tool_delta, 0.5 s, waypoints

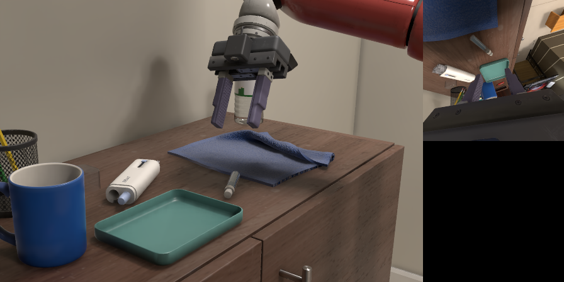R 37 198 774, -21 80 -56, 83 -15 -53, 49. Camera 306, 0 29 96, 100 -1 0

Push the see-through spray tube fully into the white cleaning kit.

R508501552488502456489
